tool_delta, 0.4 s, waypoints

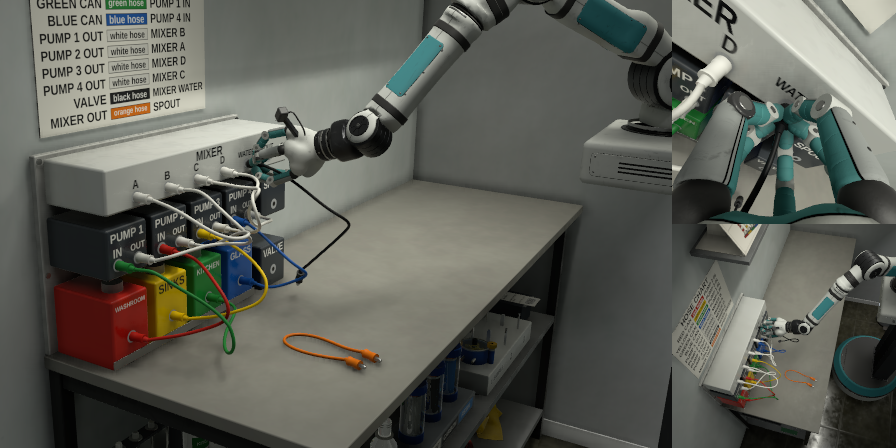R -144 341 1533, -85 33 41, 51 28 82, 10, tips 0 -13 143, 10 -3 140, 6 9 141, -7 13 143, -15 -6 143. Base. Camera 641, 1 29 96, 100 -3 0

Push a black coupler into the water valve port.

R503500507500500500490t500517488i480507484m485480481r515476479l528512477 B500500500
